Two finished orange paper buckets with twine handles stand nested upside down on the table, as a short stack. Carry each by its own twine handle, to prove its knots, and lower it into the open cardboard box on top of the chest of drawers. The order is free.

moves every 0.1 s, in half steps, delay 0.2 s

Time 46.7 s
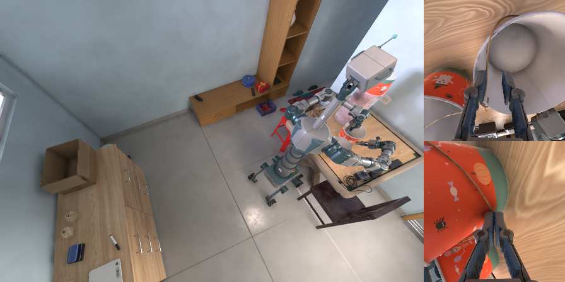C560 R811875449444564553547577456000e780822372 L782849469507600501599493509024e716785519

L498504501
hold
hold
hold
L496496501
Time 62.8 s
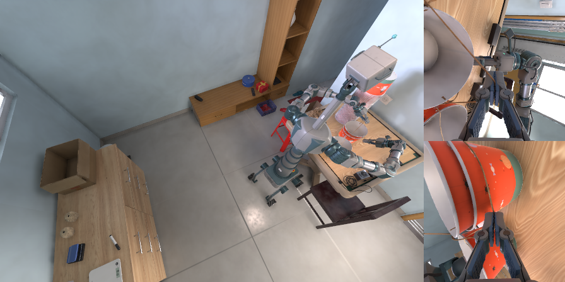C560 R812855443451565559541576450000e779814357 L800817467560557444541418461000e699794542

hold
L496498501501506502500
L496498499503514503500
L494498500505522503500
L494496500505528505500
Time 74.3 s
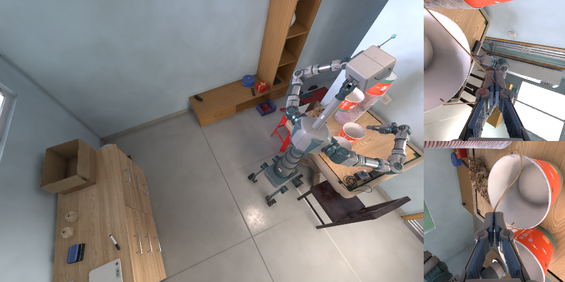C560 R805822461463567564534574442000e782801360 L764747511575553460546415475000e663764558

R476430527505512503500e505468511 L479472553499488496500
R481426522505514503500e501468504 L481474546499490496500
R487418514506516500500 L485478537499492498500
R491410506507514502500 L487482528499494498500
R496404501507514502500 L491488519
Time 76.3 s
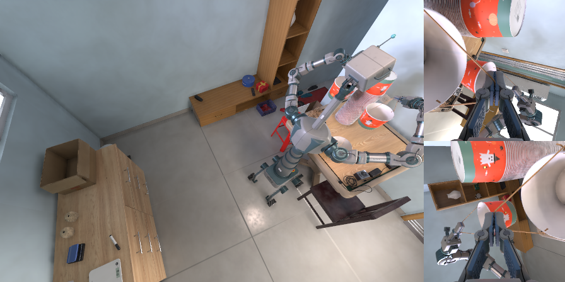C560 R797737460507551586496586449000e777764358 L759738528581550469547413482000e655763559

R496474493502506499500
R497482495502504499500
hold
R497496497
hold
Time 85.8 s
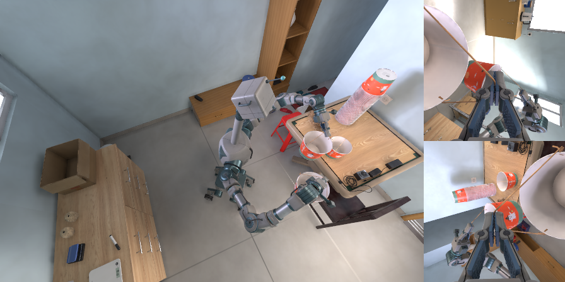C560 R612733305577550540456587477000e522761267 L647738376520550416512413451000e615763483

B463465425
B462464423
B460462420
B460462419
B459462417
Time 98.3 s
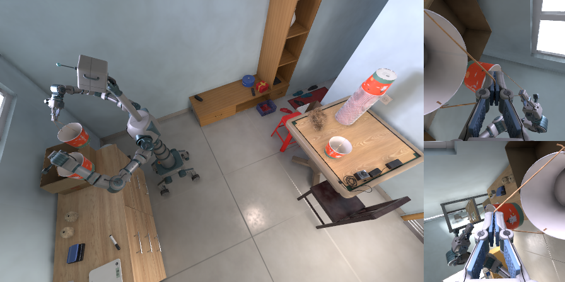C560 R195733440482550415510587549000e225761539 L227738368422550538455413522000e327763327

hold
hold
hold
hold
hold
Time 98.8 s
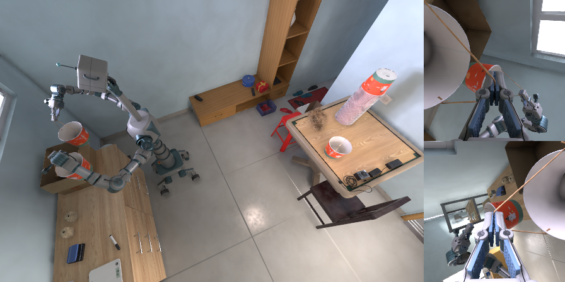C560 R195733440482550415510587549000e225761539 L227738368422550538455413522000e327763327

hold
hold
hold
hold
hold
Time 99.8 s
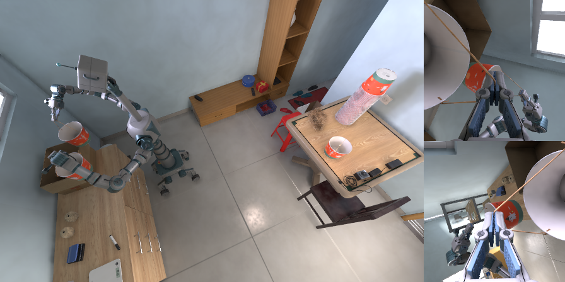C560 R195733440482550415510587549000e225761539 L227738368422550538455413522000e327763327

hold
hold
hold
hold
L497496503
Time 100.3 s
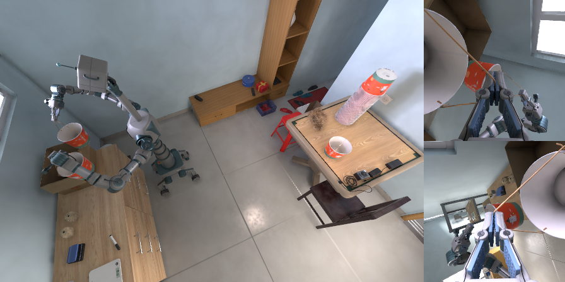C560 R195733440482550415510587549000e225761539 L227738368422550538455413522000e327763327

L489498507
L480498512
L471498516500498500500
L459498524501496502500
L450498528
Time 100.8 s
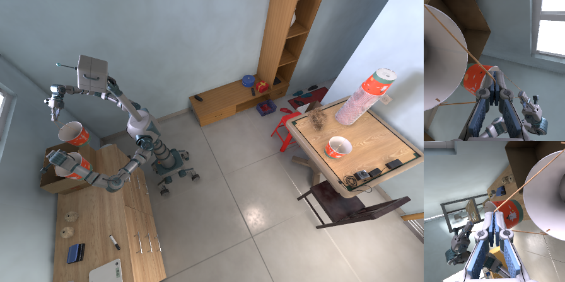C560 R195733440482550415510587549000e225761539 L222738370422550538455413522000e323762329

L438496531501496502500
L430498533
L425498537501496502500
L424498539501494502500
L424496539499494502500
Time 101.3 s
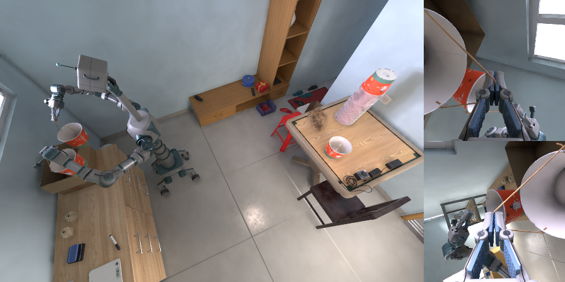C560 R195733440482550415510587549000e225761539 L202739379421549536455413520000e309759337

L423496537499494504500
L423498537
L423498537501496502500
L423498537501494502500
L425498537501494504500
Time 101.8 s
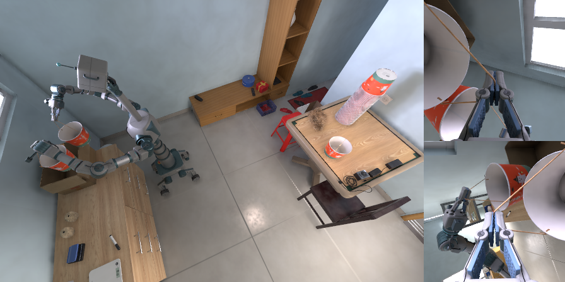C560 R195733440482550415511587549000e225761539 L181739389419549533455413518000e293755353

L432504533499494504500
L439510527
L452518521500496500500
L461528517499496498500
L472540512498496499500
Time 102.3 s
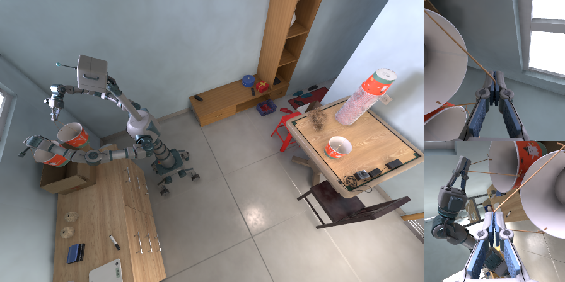C560 R195733440482550415511587549000e225761539 L164742397418549531454413517000e279755374

L484548509498498499500
L495556503499498496500
L504562499498498494500
L508564498498500494500
L508564498498500492500
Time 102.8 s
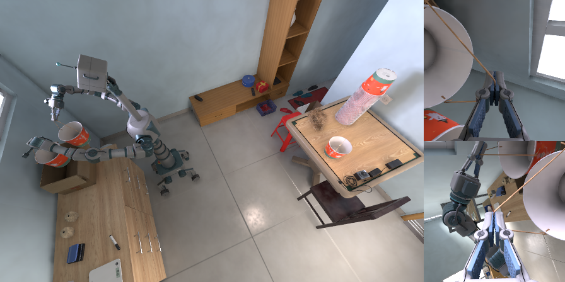C560 R195733440482550415511587549000e225761539 L159757400419552528451415517000e276761374

L506564498498500492500
L506562500498502492500
L506564500497502490500
L506564498497500488500
L506566498494500487500
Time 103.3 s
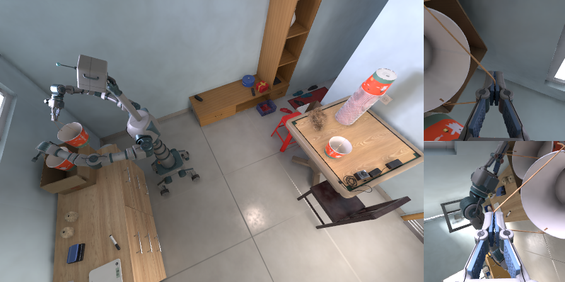C560 R195733440482550415510587549000e225761539 L159775399424558527445419519000e276768368

L506568500494500487500
L506568500497500488500
L506566500496500486500
L508564498494500487500
L508560498494500487500
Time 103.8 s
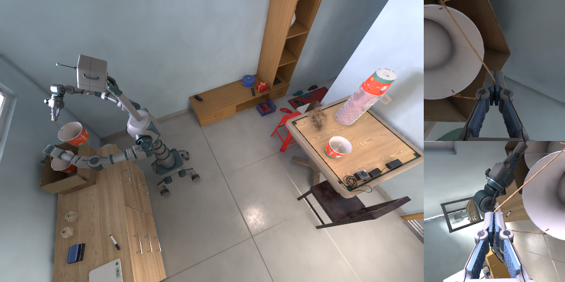C560 R195733440482550415511587549000e225761539 L159794399431568525436427522000e274774369

L508556498494500485500
L508552498494500485500
L512546497496500485500
L515544496496500485500
L515538496494500485500
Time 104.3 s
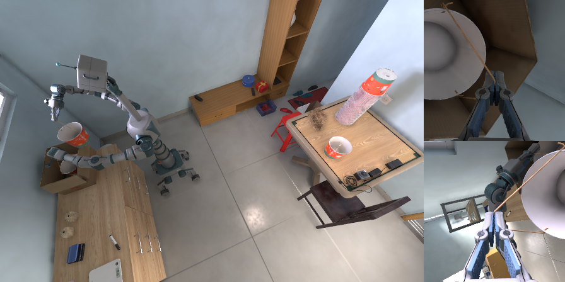C560 R195733440482550415511587549000e225761539 L160809399441578521427437526000e271779373

L515532496494500487500
L516526498495498489500
L515522496497498488500
L514514496497500490500
L512508497498500494540
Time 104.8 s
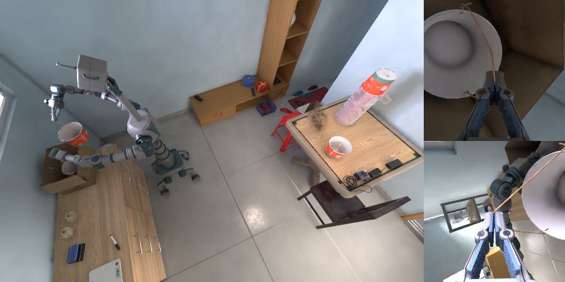C560 R195733440482550415510587549000e225761539 L163818398451585517420448528000e269781377

L510502499
hold
hold
hold
hold
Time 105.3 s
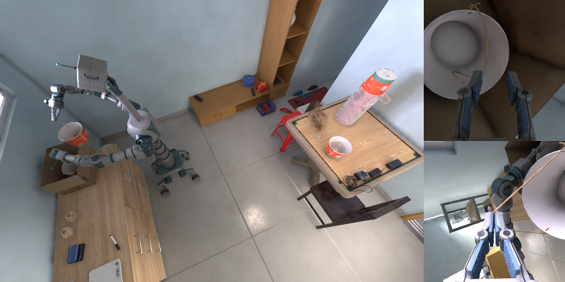C560 R195733440482550415510587549000e225761539 L164820398453587517418450529040e269782377

hold
hold
hold
hold
L508498498
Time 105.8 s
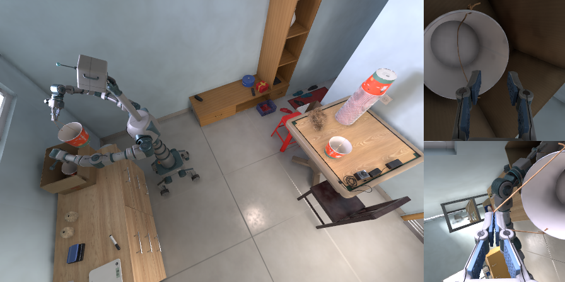C560 R195733440482550415510587549000e225761539 L164820398453587517418450529040e269782377

hold
hold
L508496498
hold
hold
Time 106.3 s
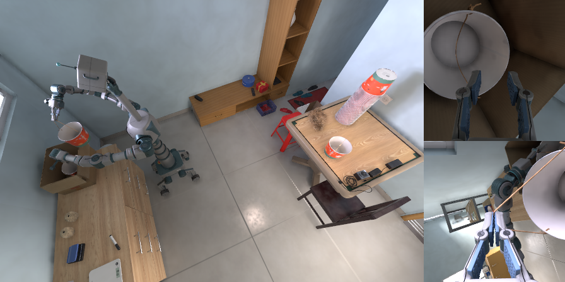C560 R195733440482550415510587549000e225761539 L164820397453587517418450529040e269782376

hold
hold
hold
hold
hold
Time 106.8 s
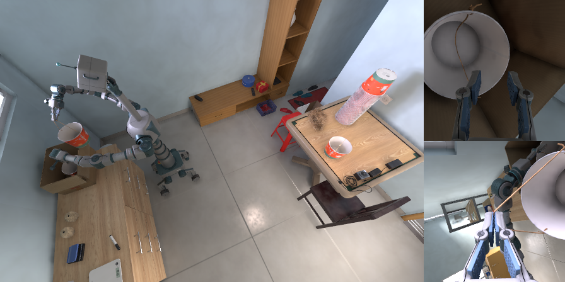C560 R195733440482550415510587549000e225761539 L164820397453587517418450529040e269782376

hold
hold
hold
hold
hold
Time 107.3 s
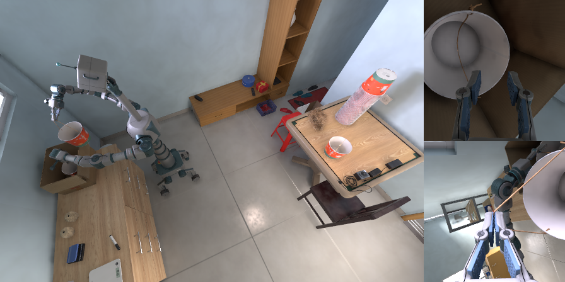C560 R195733440482550415510587549000e225761539 L164820397453587517418450529040e269782376

hold
hold
hold
hold
hold
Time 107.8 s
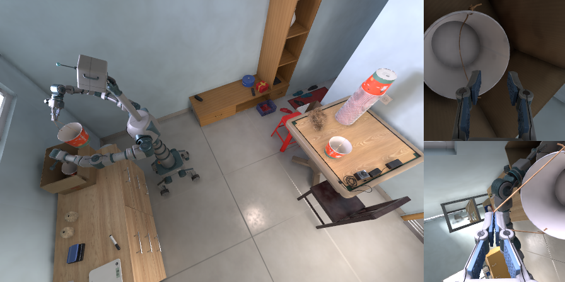C560 R195733440482550415510587549000e225761539 L164820397453587517418450529040e269782376

hold
hold
hold
hold
hold
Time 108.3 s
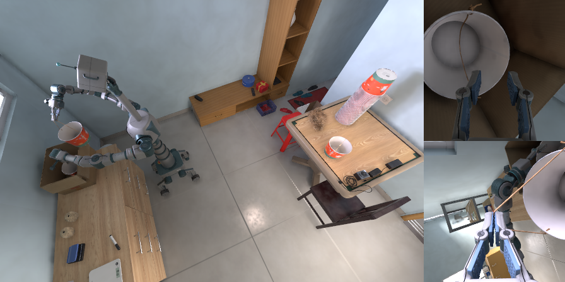C560 R195733440482550415510587549000e225761539 L164820397453587517418450529040e269782376

hold
hold
hold
hold
hold
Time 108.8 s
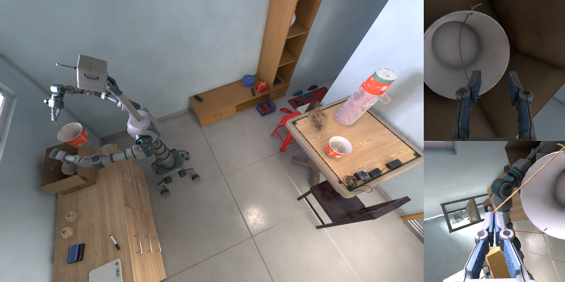C560 R195733440482550415510587549000e225761539 L164820397453587517418450529040e269782376

hold
hold
hold
hold
hold
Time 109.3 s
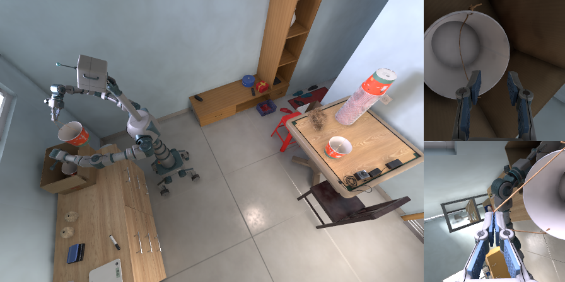C560 R195733440482550415510587549000e225761539 L164820397453587517418450529040e269782376

hold
hold
hold
hold
hold
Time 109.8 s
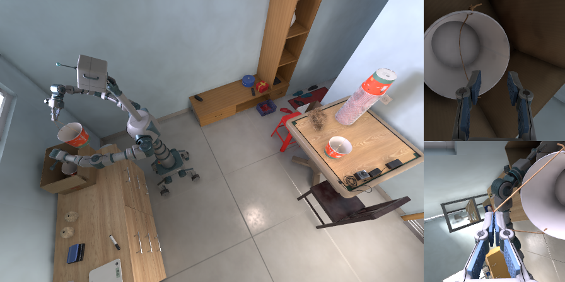C560 R195733440482550415510587549000e225761539 L164820397453587517418450529040e269782376

hold
hold
hold
hold
hold
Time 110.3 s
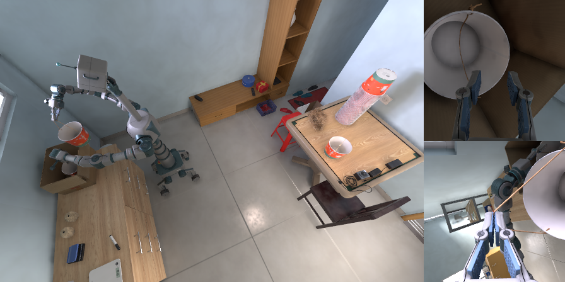C560 R195733440482550415510587549000e225761539 L164820397453587517418450529040e269782376

hold
hold
hold
hold
hold
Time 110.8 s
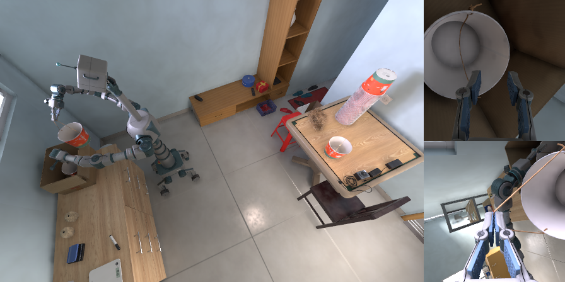C560 R195733440482550415510587549000e225761539 L164820397453587517418450529040e269782376

hold
hold
hold
hold
hold
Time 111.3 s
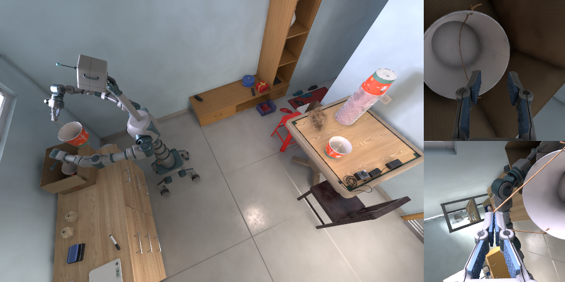C560 R195733440482550415510587549000e225761539 L164820397453587517418450529040e269782376

hold
hold
hold
hold
hold
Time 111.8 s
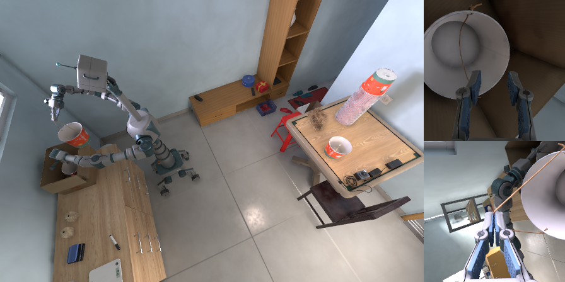C560 R195733440482550415510587549000e225761539 L164820397453587517418450529040e269782376

hold
hold
hold
hold
hold
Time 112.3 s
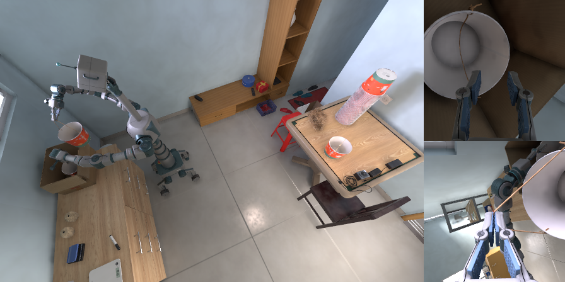C560 R195733440482550415510587549000e225761539 L164820397453587517418450529040e269782376

hold
hold
hold
hold
hold
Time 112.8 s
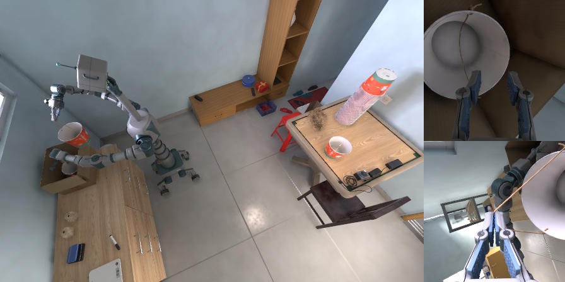C560 R195733440482550415510587549000e225761539 L164820397453587517418450529040e269782376

hold
hold
hold
hold
L514488496501500502500
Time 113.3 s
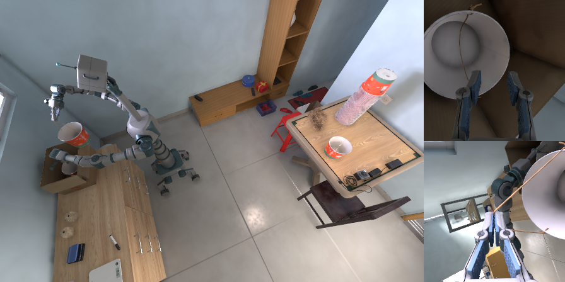C560 R195733440482550415510587549000e225761539 L164820397453587517418450529040e269782376

L525476493502500506500
L540458487503500510500
L553444482505502511500
L565432478506502513500
L568428477506500513500
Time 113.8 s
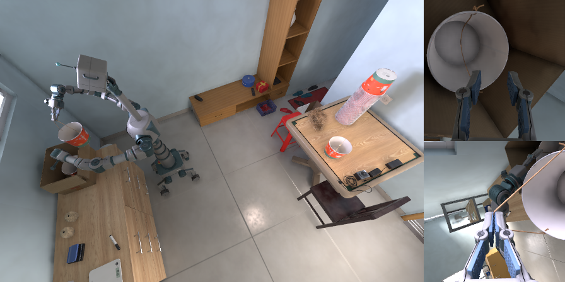C560 R195733440482550415510587549000e225761539 L171812395448583518421445528040e277778362

R501498496 L570420477506500513500e557466437
R497498490 L572418476506502513500
R493498481500502500500 L574420476506502513500
R489498474 L576426475505502511500
R482498465498504501500 L581438472505502511500
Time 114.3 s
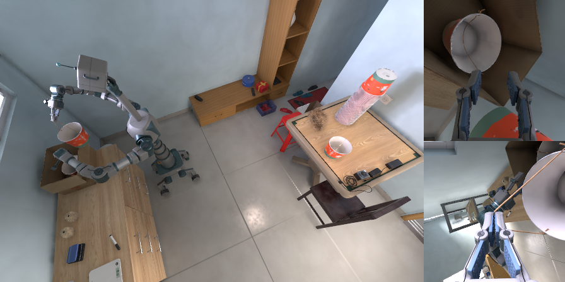C560 R193733438482550415511587549000e225761537 L189793389437575521429434525040e294770343

R476498459 L591452469505500511500
R474500449499504502500 L599468467505500509500
R470500442499506502500 L600478465504502507500
R463500433498506501500 L598482465504502507500
R458500429498506501500 L593482467503500505500
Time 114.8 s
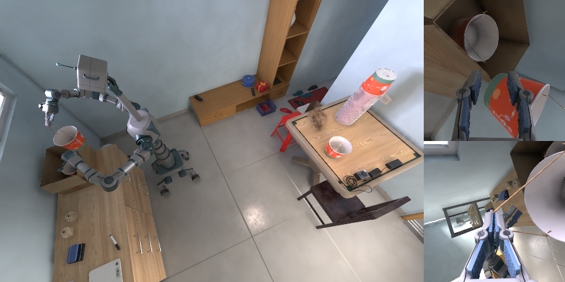C560 R185733425478549416512587547000e222759527 L215782379430567524437426523040e317770328

R458504429499508502500 L570486475503500503500
R461508434499508502500 L546490486502502501500
R463516442498506501500 L521494494
R466522449500506500500 L506496500
R471530460502506501500 L501496504
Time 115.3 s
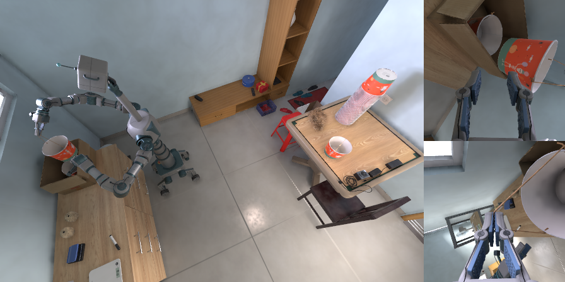C560 R175736408474549417515587547000e221757508 L229780374428564526440423521040e332774322

R479534468502504501500
R485540477504504499500
R489548482504504499500
R494556491506502498500
R498562499508500498500
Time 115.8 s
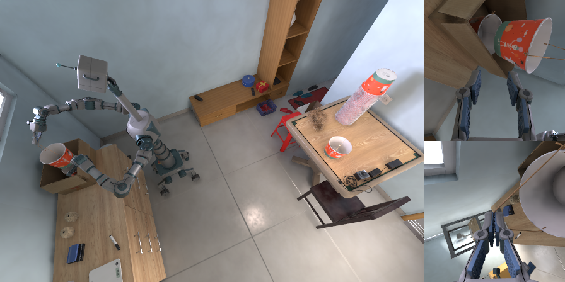C560 R168747398472552419517585549000e221760500 L229780374428564526439424521040e332773323

R501562504508500498500
R501564504509500495500
R503568503511500495500
R503568503512500497500
R501568504512500497500
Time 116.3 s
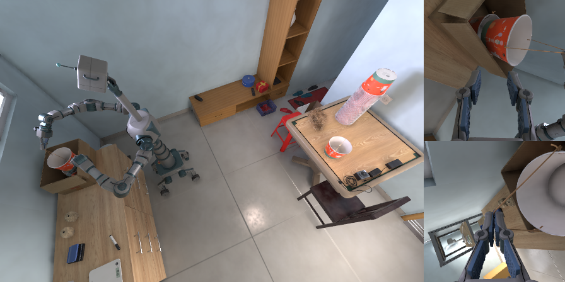C560 R168765398473560424520580556000e218767502 L229779374428564526439424522040e332773323

R501566504511500495500
R503566503513500494500
R503564503514500496500
R503562503515500496500
R503558505515500494500
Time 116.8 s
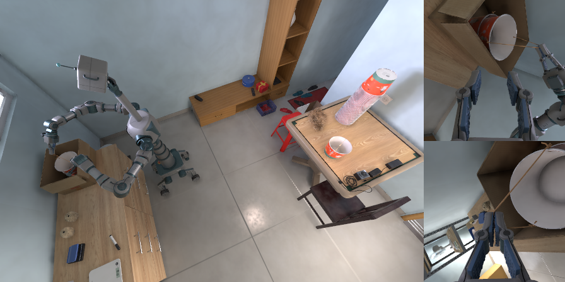C560 R167786398476570433523572566000e216773502 L229780374428564526439424521040e332773323

R504556507515500494500
R505554509515500496500
R505546511515500496500
R505538511513500494500
R505530509509500495500
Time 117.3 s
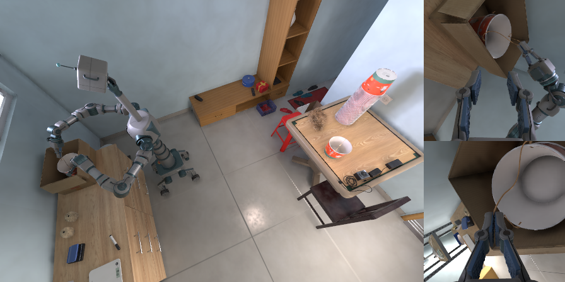C560 R168799399479579442526562574000e216776499 L229780374428564526439424521040e332773323

R505526509510500497500
R503522512508500498500e502498491
R503516512508500498500e502498491 Le500498500
R503510510
R503506505504500499500
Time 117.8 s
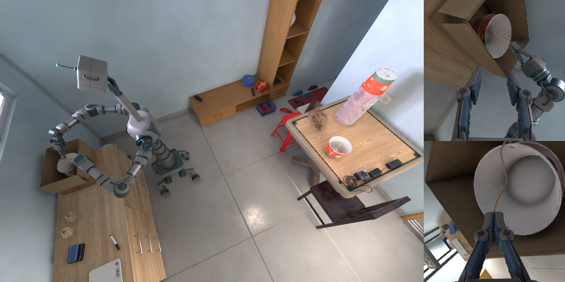C560 R168807401482584449528554579000e216777498 L229780374428564526439424521040e333773323

R503504505
hold
R501496504
hold
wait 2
L499496504
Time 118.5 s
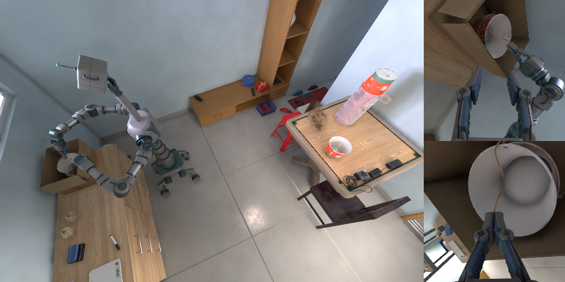C560 R169808401482585450528553580000e216777497 L229780374428564526439424521040e333773323

R501496504 L497496505
L497498505
hold
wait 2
R501498504500500500539
hold
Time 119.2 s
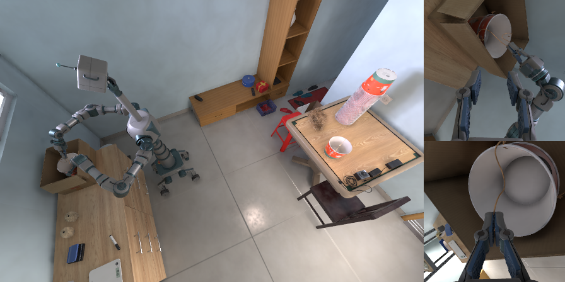C560 R169808401482585450528553580000e216777497 L228780375428564526439424521040e332773323

L501496504
R503496503
hold
hold
R502492508498500501500
